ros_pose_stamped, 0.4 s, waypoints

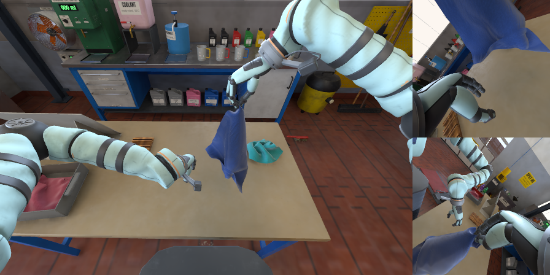R 432 -86 1269, 0 0 -100, 8 100 0, 0, tips 12 39 103, 18 45 104, 3 43 104. L 375 59 1020, 0 0 -100, -97 25 0, 39, tips 12 -13 105, 18 -65 105, 3 -65 105. Base. Head 0 45. Camera 86 0 1505, 69 0 -72, 0 -100 0
right_pose: {position: {x: 0.4320, y: -0.0860, z: 1.2689}, orientation: {x: -0.042, y: -0.999, z: 0.002, w: 0.000}}
right_gripper: {position: 0.0000}
right_thumb: {thumb_x: 0.0122, thumb_y: 0.0388, thumb_z: 0.1027}
right_index: {index_x: 0.0184, index_y: 0.0450, index_z: 0.1045}
right_middle: {middle_x: 0.0033, middle_y: 0.0434, middle_z: 0.1039}
left_pose: {position: {x: 0.3746, y: 0.0593, z: 1.0197}, orientation: {x: -0.614, y: 0.789, z: 0.002, w: 0.001}}
left_gripper: {position: 0.0394}
left_thumb: {thumb_x: 0.0123, thumb_y: -0.0133, thumb_z: 0.1046}
left_index: {index_x: 0.0178, index_y: -0.0651, index_z: 0.1054}
left_middle: {middle_x: 0.0031, middle_y: -0.0654, middle_z: 0.1054}
base: {forward: 0.0000, left: 0.0000, turn_left: 0.000}
head: {pan: 0.002, tilt: 0.785}

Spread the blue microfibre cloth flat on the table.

right_pose: {position: {x: 0.4138, y: -0.0475, z: 1.2514}, orientation: {x: -0.042, y: -0.999, z: 0.001, w: 0.000}}
right_thumb: {thumb_x: 0.0184, thumb_y: 0.0684, thumb_z: 0.0835}
right_index: {index_x: 0.0161, index_y: 0.0239, index_z: 0.0924}
right_middle: {middle_x: 0.0042, middle_y: 0.0338, middle_z: 0.0988}
left_pose: {position: {x: 0.3750, y: 0.0729, z: 1.0180}, orientation: {x: -0.620, y: 0.784, z: 0.002, w: 0.000}}
left_gripper: {position: 0.0398}
left_thumb: {thumb_x: 0.0124, thumb_y: -0.0130, thumb_z: 0.1046}
left_index: {index_x: 0.0177, index_y: -0.0645, index_z: 0.1054}
left_middle: {middle_x: 0.0032, middle_y: -0.0647, middle_z: 0.1053}
base: {forward: 0.0000, left: -0.0002, turn_left: 0.000}
